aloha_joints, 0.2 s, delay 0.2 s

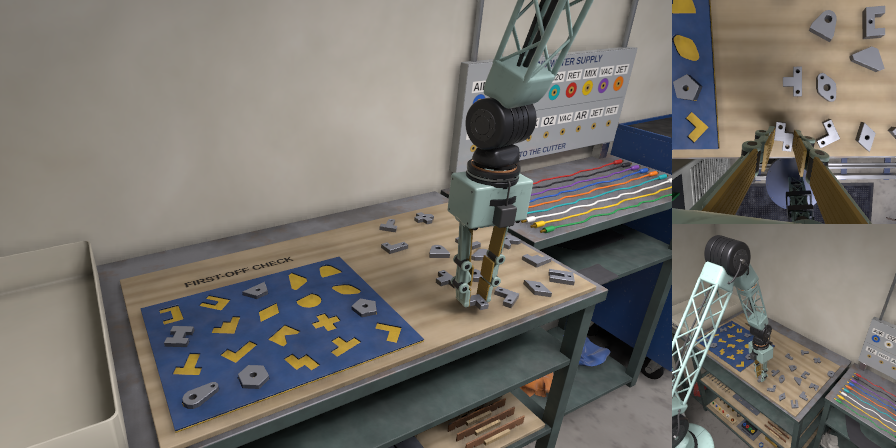R joints 87 34 127 0 18 14, 59 -595 922, 0 0 -100, -98 20 0, 35. Torso joints 154. Base. Camera 714 -21 1485, -45 -77 -45, -86 51 0
[1.521, 0.600, 2.223, -0.002, 0.315, 0.253, 0.20, 0.154, 0.000, 0.000, 0.000]

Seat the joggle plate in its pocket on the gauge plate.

[1.396, 0.581, 2.172, 0.002, 0.392, 0.286, 0.15, 0.154, 0.000, 0.000, 0.000]
